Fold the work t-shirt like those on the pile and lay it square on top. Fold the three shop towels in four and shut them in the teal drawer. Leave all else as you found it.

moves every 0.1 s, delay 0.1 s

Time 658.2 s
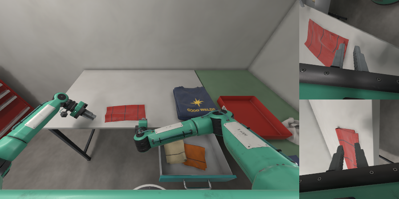C544 R490652357498551586497586449024e582605322 L407651360570571490429569485020e360607273 E500545

R492480502493512508500 L497491493498497499500
R490479503492513509504 L498490493497497499500
R489481504492514509500 L498489493497497500500
R489483505492514509503e479502502 L497488493497497500500
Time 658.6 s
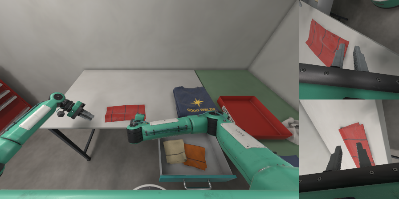C544 R486644358506560579477578442032e576606323 L406647358571570490430568479020e358605270 E500545

R490485505492514510500 L497489493497497499500
R490487505492514510504 L498489493497497499500
R488491505492514509500 L497489493498496499500
R488494506492514509503 L497489493498496499500
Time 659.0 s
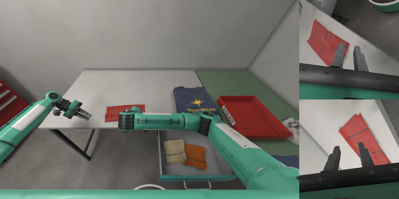C544 R481638360512571569454566440039e568608322 L404643355572569491432568473020e355603267 E500545

R487496507492514510500 L497489492497497500500
R488499508492514510500 L497489493497497500500
R487502510492514509500 L498489493497497499500
R486503511492514509504 L498489493497497499500
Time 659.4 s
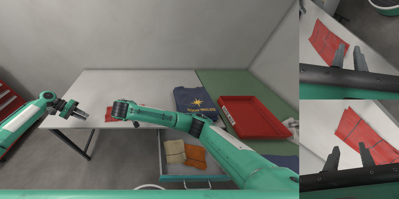C544 R476637364515581556434551445042e558611321 L403639353573568492434567466020e353600264 E500545

R484504514492514509500 L497489492497497499500
R484505516492514510503 L497489492497497499500
R484506517492514510500 L498489493498497500500
R485507518492514510500 L498489493497496500500
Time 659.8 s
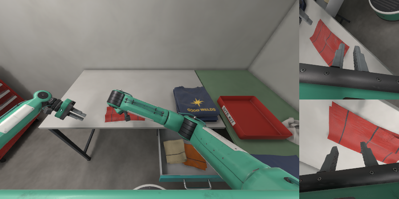C544 R469640371514589542417534456049e548611319 L401635350574566492437566460020e351597261 E500545

R485508518492513510500 L497489493497497499500
R485510517492514509504 L497489493497497499500
R485511516492514509500 L498489493498497499500e495491495
R486512515493514510503 L497489492497496500500e494489494
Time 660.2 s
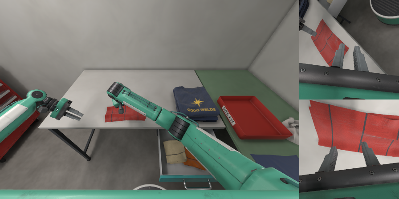C544 R461645379509596528406517471053e537609317 L400630347575566493439565454020e348594258 E500545

R489513512493514510500 L497489492497497500500e495490495
R490515509493513509500 L498489492497497499500
R492522507495508506500 L498490494498497499500
R494528505498504503500e488495497 L498491494498497500500
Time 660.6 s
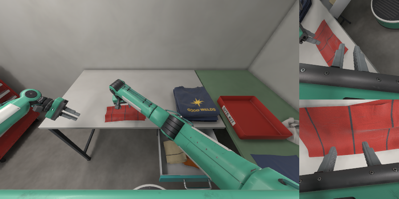C544 R456651384501599516401502489056e529606316 L398626344576565494442564449020e346589255 E500545

R497527503e494494499 L499493495498498500500
R499521501e495494501 L499495496
R501511500e497496501
L501498498
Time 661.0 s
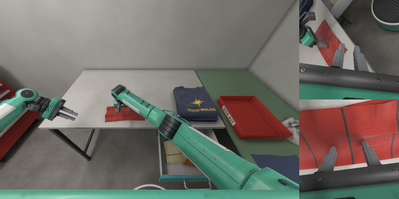C544 R455663385500599515400501491056e526604316 L397624343576565495443562446020e344586253 E500545

R501498499
hold
R501499499
R501502499
R500505500
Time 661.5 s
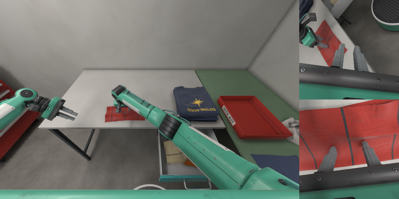C544 R455663385500599515400501491056e526604316 L397624343576565495443563446020e344586253 E500545

R500507500
R501506499e496495501
R501505499
R502504499 L501499499500499500500
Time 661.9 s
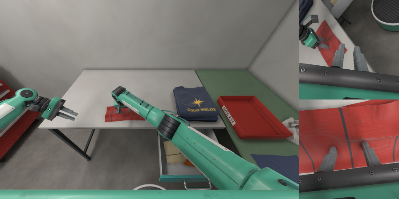C544 R454665386499599515400501491056e525604316 L397624343576564495443563446020e344586253 E500545

hold
R502503499
hold
hold
R503503499500500500492
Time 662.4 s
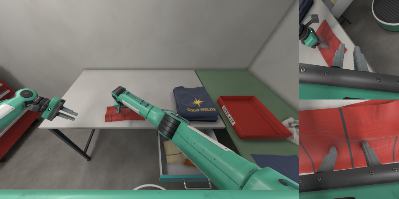C544 R454665386499599515400501491056e525603316 L397624343576564496444563446020e344585253 E500545

R502502499
hold
R502502498
R502502498500500500493
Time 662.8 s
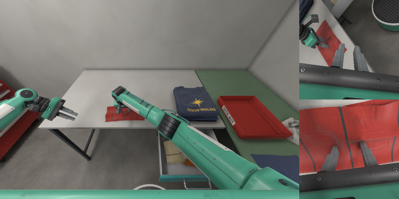C544 R454665386499599515400501491048e525603316 L397624343576564496444563446020e344585253 E500545

hold
hold
hold
R502503499500501500492
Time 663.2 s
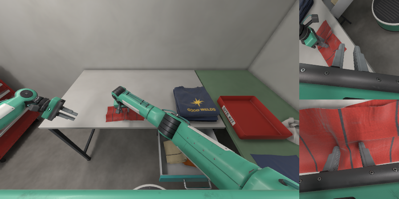C544 R454665386499599515400500491041e525603316 L397624343576564496444563446020e344585253 E500545

hold
R503502498500500500500
L501499500
R502503499500500500493
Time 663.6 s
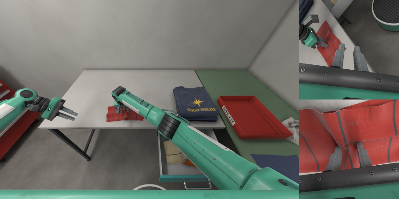C544 R454665386499599515400500491033e525604316 L397624343576564496444563446020e344585253 E500545

hold
R502502498
hold
R502503498500500500493
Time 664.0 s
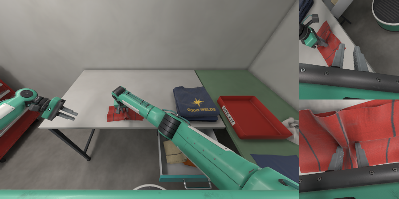C544 R454665386499599515400500491026e525604316 L397624343576564496444563446020e344586253 E500545

hold
hold
R502502499
R502502498500500500492
hold
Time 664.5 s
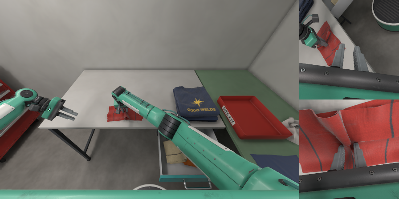C544 R454665386499599515400500491020e525604316 L397624343576564496444563446020e344586253 E500545

R502503498
hold
R502502498499501500494
R502502498499501500494
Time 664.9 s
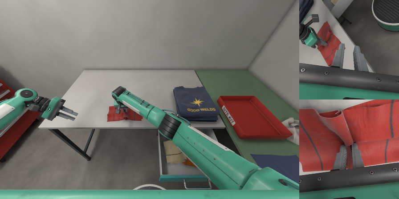C544 R454665386499599516400500491005e525604316 L397624343576564496444563446020e344586253 E500545

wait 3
R501503498
hold
hold
R502502498
hold
hold
R502503498
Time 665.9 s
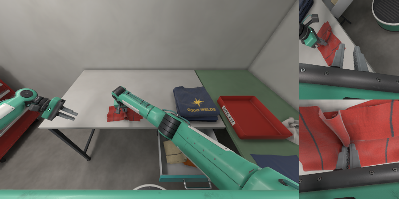C544 R454665386499599515400500492004e525604316 L397624343576564496444563446020e344586253 E500545

hold
hold
hold
R502502498
hold
hold
hold
R502503498
hold
hold
hold
R502502498
hold
hold
hold
R502503498
hold
hold
hold
R502502498
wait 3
R502503498
hold
hold
R502502498
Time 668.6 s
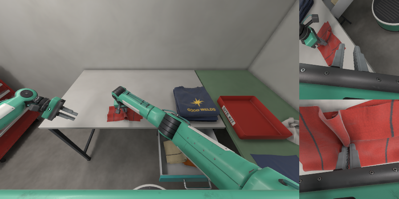C544 R454665386499599515400500492004e525604316 L397624343576564496444563446020e344585253 E500545

hold
hold
R502503498
hold
hold
R502502498
hold
hold
R502503498
hold
hold
R502502498
hold
hold
R502503498
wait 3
R502495498
R502486498
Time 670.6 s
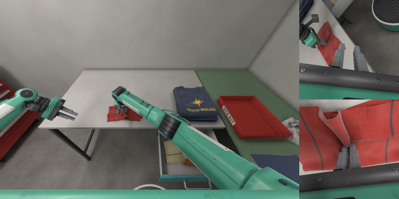C544 R454665386499599515400500492004e525604316 L397624343576564496444563446020e344586253 E500545

R501476498
R501468496e505490507
R502461495499500500500
R503456494498501500500
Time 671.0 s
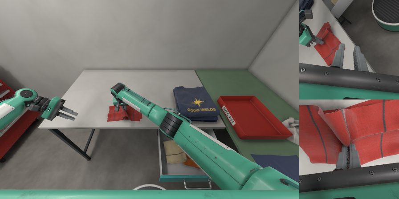C544 R454656385499599515400500492004e528602318 L398624343576564495444563446020e344585252 E500545

R503455492497501500500
R504454490496502500500e502483509
R506456485496502500500e509480513
R509460479496502500500e518479516
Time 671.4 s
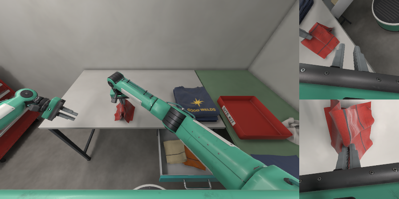C544 R455638382499599511400500493004e530597322 L397624343576564495444563446020e344585252 E500545

R515468472496502500500e526485515
R520477467496502500500e531489513
R526488465497502500500e539491512
R531497465497501500500e545489512
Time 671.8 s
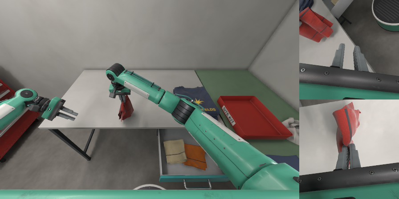C544 R461624372499600506400500496004e542591328 L398624343576564495444563446020e344585252 E500545

R534502467e547485511
R537502468498501499500e546487507
R538503469498501500500e545487504
R538503471498500500500e542493500
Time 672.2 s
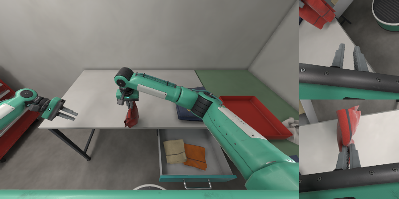C544 R474623358500600504400500498004e563586332 L397624343576564495444563446020e344585252 E500545

R539503472498500500500e539501496
R539504473e540500494
R540504474498501500500e542492494
R541504475e541493492
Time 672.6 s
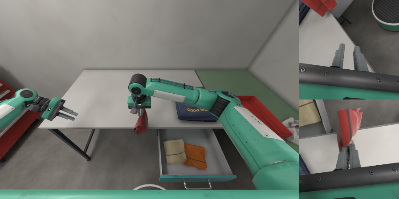C544 R490624346500600503400500498004e581584331 L397624343576564496444563446020e344585252 E500545

R542505475498500500500
R542506476498500500500
R541508478
R541511479
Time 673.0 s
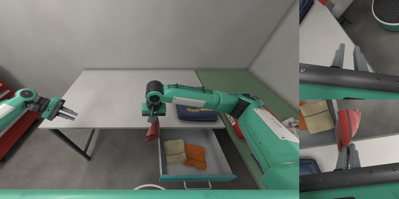C544 R507626336500600501400500499004e599584326 L397624343576564495444563446020e344585253 E500545

R540515481
R539517482
R538520483
R537521485
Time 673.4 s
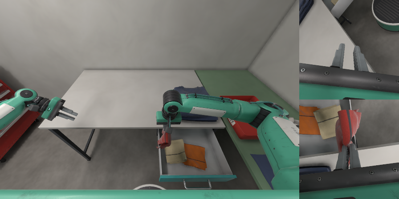C544 R524633328500600500400500499004e616587316 L397624343576564496444563446020e344586253 E500545

R533519487
R528517489e524499478
R521513492
R516509494
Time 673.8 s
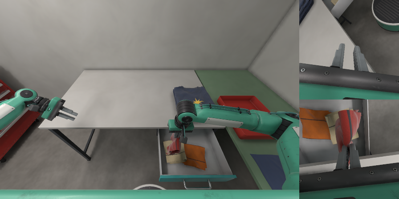C544 R538641323500600500400500499004e629588305 L397624343576564496444563446020e344586253 E500545

R510505497
hold
hold
R500500499
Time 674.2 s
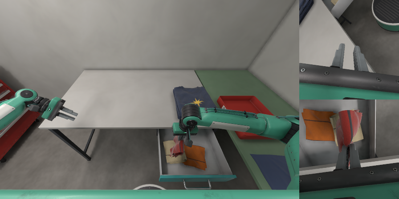C544 R542644322500600500400500499004e633588301 L397624343576564495444563446020e344586253 E500545

hold
hold
R501499499
hold
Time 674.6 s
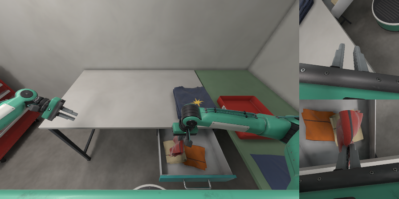C544 R542644322500600500400500499004e633588301 L397624343576564496444563446020e344586253 E500545

hold
hold
hold
hold
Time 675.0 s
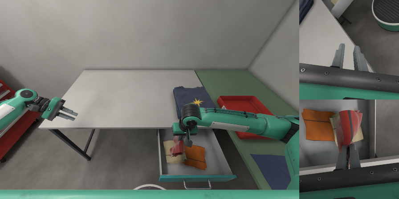C544 R542644322500600500400500499004e633588301 L397624343576564495444563446020e344586253 E500545

hold
hold
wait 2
R500500499
R497502500
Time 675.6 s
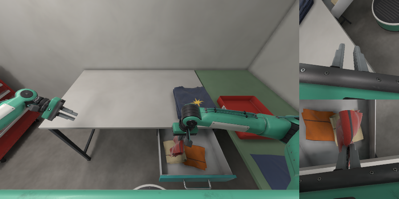C544 R542644322500600500400500499004e633588301 L397624343576564496444563446020e344586253 E500545

R493504501500499500500
R489507503500498500500
R486510504500497500500
R485514504500497500500
